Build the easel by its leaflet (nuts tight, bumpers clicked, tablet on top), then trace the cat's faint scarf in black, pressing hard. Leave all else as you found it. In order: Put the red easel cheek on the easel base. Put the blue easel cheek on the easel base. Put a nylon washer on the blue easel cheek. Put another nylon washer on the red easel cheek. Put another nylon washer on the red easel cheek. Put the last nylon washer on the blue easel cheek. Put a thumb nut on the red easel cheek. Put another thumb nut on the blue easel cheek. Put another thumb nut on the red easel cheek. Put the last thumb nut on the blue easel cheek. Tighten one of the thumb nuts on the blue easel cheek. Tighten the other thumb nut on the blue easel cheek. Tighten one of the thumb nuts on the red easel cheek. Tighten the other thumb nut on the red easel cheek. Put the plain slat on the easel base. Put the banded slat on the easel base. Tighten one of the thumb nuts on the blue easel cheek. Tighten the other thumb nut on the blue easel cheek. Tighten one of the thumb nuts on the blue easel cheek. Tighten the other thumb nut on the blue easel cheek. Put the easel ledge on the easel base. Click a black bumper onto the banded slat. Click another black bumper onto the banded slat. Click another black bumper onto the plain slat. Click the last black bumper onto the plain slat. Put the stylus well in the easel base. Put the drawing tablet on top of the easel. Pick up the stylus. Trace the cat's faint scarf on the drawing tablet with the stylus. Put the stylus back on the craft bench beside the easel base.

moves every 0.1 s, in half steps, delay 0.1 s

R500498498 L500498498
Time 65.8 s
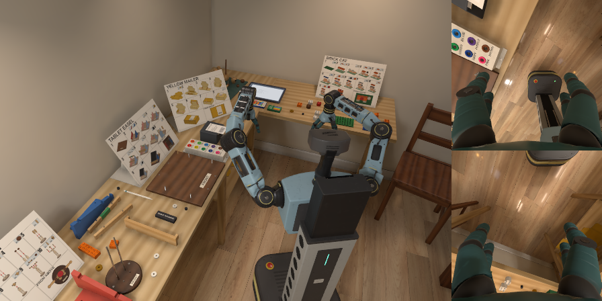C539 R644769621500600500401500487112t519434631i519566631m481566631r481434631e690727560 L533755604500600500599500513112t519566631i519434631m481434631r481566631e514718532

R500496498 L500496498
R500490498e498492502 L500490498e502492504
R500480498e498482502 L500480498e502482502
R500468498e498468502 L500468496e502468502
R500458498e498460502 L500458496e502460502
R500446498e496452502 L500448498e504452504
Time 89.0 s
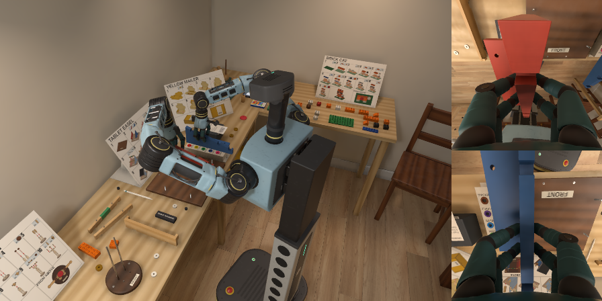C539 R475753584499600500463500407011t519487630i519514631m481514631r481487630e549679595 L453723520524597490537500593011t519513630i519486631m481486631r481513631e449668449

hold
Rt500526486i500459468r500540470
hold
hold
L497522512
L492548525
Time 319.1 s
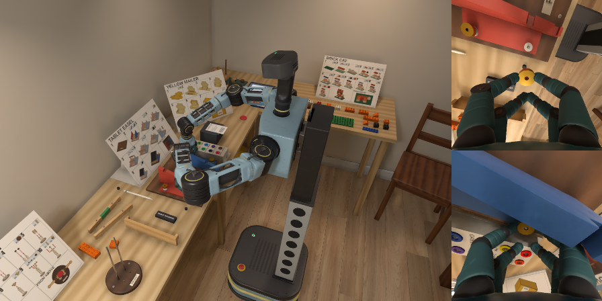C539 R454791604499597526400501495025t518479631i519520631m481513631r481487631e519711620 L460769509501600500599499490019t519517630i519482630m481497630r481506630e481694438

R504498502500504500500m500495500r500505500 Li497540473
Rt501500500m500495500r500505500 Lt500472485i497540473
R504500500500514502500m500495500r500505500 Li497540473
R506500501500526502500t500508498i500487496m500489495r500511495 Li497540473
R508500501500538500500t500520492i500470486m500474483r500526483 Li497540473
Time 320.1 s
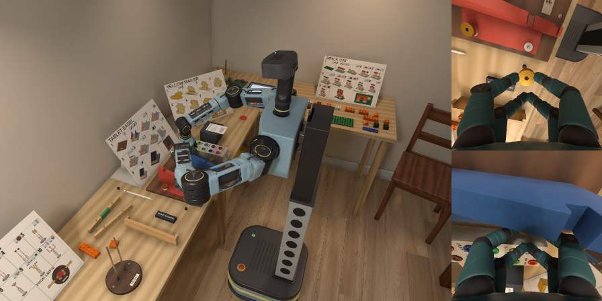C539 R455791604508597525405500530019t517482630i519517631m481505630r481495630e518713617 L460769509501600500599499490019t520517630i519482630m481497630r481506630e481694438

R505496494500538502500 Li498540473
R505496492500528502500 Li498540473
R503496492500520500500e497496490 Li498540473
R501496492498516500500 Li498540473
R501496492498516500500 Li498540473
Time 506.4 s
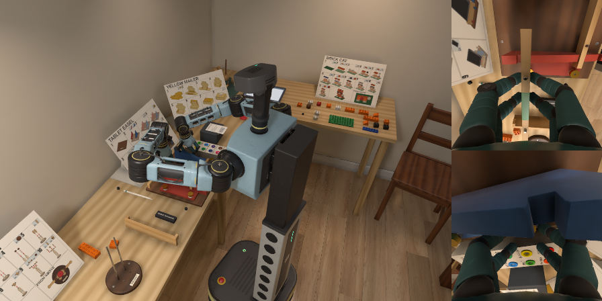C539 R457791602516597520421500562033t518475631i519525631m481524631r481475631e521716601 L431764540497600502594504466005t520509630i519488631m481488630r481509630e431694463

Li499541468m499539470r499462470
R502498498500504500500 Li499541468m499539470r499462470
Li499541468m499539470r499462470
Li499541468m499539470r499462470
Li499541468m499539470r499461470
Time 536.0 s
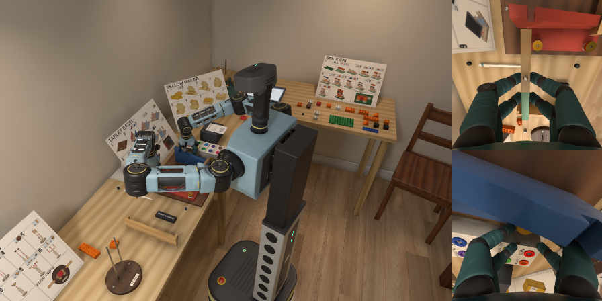C539 R454791604499597526400500496033t518475631i519525631m481524631r481476631e526715606 L419764523497600502594504466005t520509630i519488631m481488630r481509630e431695447

hold
hold
hold
Rt500504501i500496501m500495500r500505500
hold
R502500500500502500500t500504500i500496500m500495500r500505500
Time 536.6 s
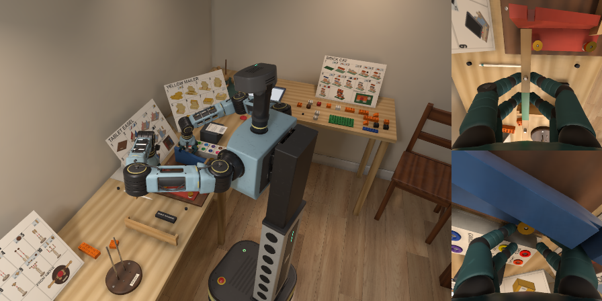C539 R454791604498597526400500492028t518478631i519522631m481521631r481479631e526715606 L419764523497600502594504466005t520509630i519488631m481488630r481509630e431695447

Rt500506500i500495500m500495500r500505500
R502500500500504500500t500501500i500494500m500495500r500505500
Rm500495500r500505500
R502498500500504502500i500500499m500495500r500505500
Ri500501499m500495500r500505500
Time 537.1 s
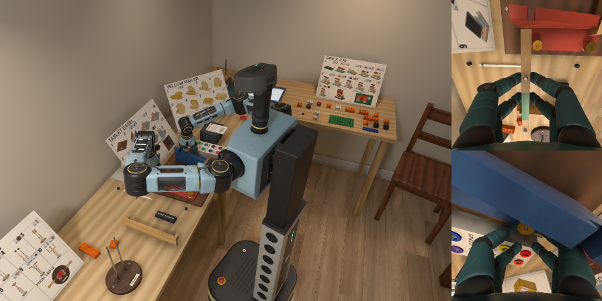C539 R454791604499597526400500494024t518479632i519519632m481515631r481485631e526715606 L419764523497600502594504466005t520509630i519488631m481488630r481509630e431695447

R502498500500504500500m500495500r500505500
Rm500495500r500505500
R502500498500504500500m500495500r500505500
R502500498500506500500m500495500r500505500
R504500498500516500500m500495500r500505500e494494495
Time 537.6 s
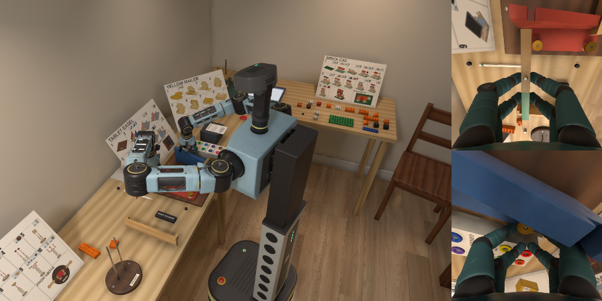C539 R454791604499597526400500497025t518479632i519520631m481508631r481492631e526715606 L419764523497600502594504466005t520509630i519488631m481488630r481509630e431695447

R506498499500530500500t500513495i500483494m500484492r500515492
R506498499500540500500t500524489i500467483m500470479r500529479
R506498499500544500500t500531483i500458472m500462466r500538466
R506498499500544500500r500537468
R506496499500544502500t501530484
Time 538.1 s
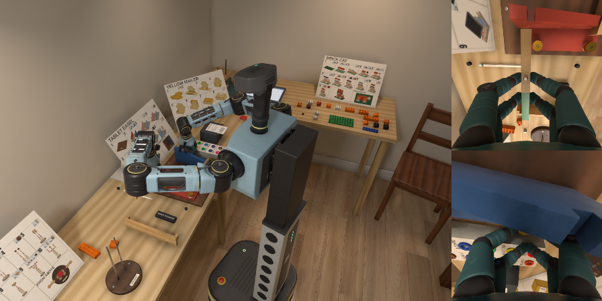C539 R455791604505597525402500520019t518482630i519517630m481505630r481495630e524715604 L419764523497600502594504466005t520509630i519488631m481488630r481509630e431695447

R506496497500544502500
R506496497500544500500
R504498496500536500500
R504496498500528500500
R502496498500520500500
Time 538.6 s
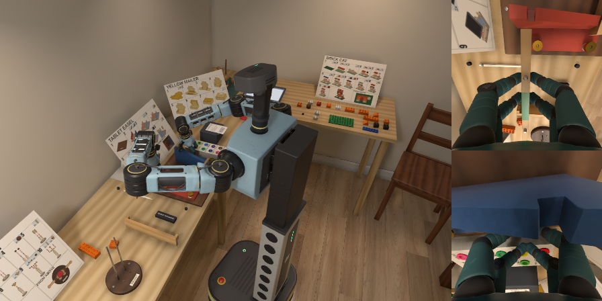C539 R456791603513597522413500548019t518481630i519517630m481504630r481495630e522717602 L419764523497600502594504466005t520509630i519488631m481488630r481509630e431695447

R502496498500518500500
R502496498500516500500
R502496498500516502500
R502498498500516502500
R502498498500518502500
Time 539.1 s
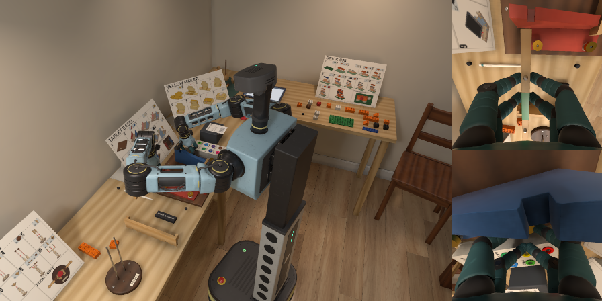C539 R457791603515597521418500557019t518481630i519517630m481504630r481495630e522717602 L419764523497600502594504466005t520509630i519488631m481488630r481509630e431695447

R502496498500518500500
R502496498500518500500
R502496498500516500500
R502498498500516500500
hold
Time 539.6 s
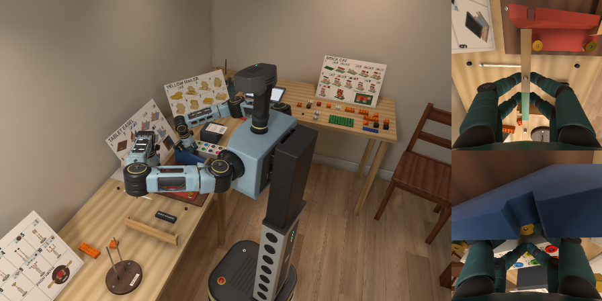C539 R457791603517597519425500566019t518481630i519517630m481504630r481495630e521718601 L419764523497600502594504466005t520509630i519488631m481488630r481509630e431695447

hold
hold
R500496500500500502500t501523489i500467481m500470477r500530478
R500496500500496502500t500508497i500488495m500489494r500511494
R500498500500494502500t500499500i500501500m500501500r500499500
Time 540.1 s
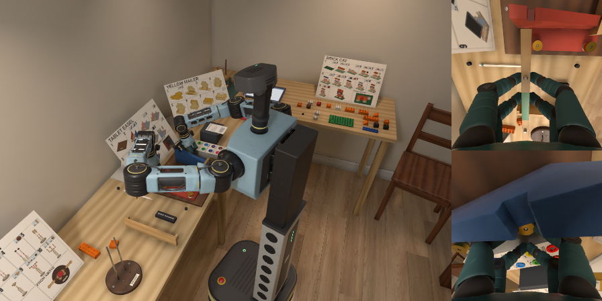C539 R457791603518597519426500567020t518481630i519517630m481505630r481495630e521718601 L419764523497600502594504466005t520509630i519488631m481488630r481509630e431695447

R500498500500494500500t500497500i500503500m500503500r500497500
R500498500500494500500t500496500i500505500m500504500r500495500
R502498500500494500500t501492500i500510500m500516500r500484500
R502498500500494500500t501492500i500507500m500516500r500484500
R502498502500490500500t501497500i500502500r500487500
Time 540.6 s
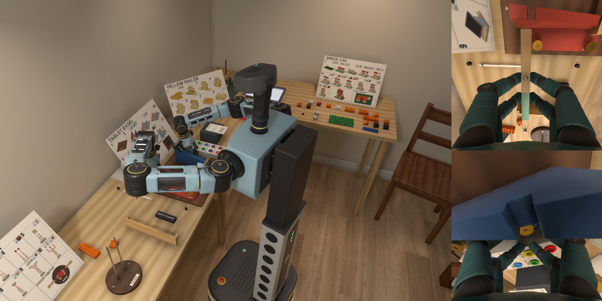C539 R456791603516597520423500563037t518472631i519526630m481518631r481482631e521718601 L419764523497600502594504466005t520509630i519488631m481488630r481509630e431695447

R500498502500468500500t500503500r500494500e502490504
R498500504500444500500m500503500
R496500504500424500500i500499501r500499501
R494498503500418500500
R492498501500416500500
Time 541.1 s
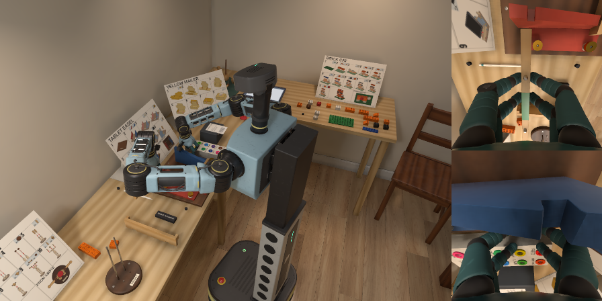C539 R455791604508597525404500529034t518475631i519525631m481524631r481476631e523716604 L419764523497600502594504466005t520509630i519488631m481488630r481509630e431695447

R492498501500420502500
R496500500500442500500
hold
hold
hold
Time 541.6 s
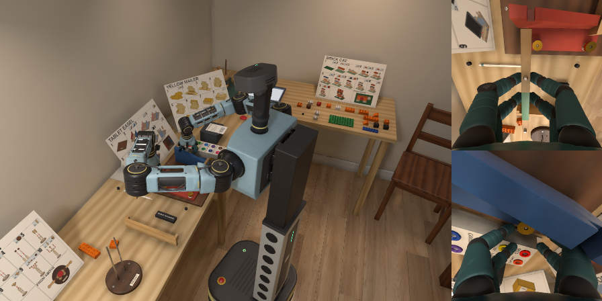C539 R454791604498597526400500492033t518475631i519524631m481524631r481476631e526715606 L419764523497600502594504466005t520509630i519488631m481488630r481509630e431695447

hold
R502500500500502502500t500504501i500494500m500496501r500506500
hold
R502500500500502502500t500505500i500494500m500495500
R502500500500502500500t500506500i500494500m500494500r500506500
R502498500500504500500t500501500i500494500m500494500r500505500
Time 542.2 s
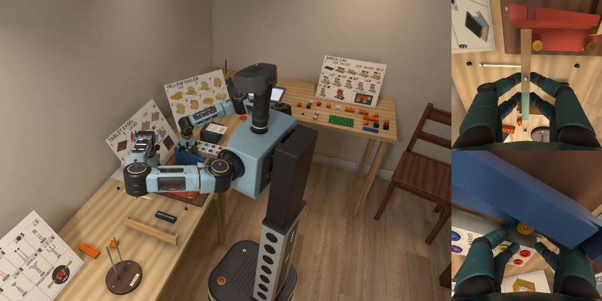C539 R454791604498597526400500493025t518478632i519519631m481521632r481480631e526715606 L419764523497600502594504466005t520509630i519488631m481488630r481509630e431695447

Ri500500499m500494500r500505500
R502500500500504500500i500500499m500494500r500506500
Rm500494500r500505500
Rm500494500r500506500
R502498498500502500500m500494500r500506500e494494497
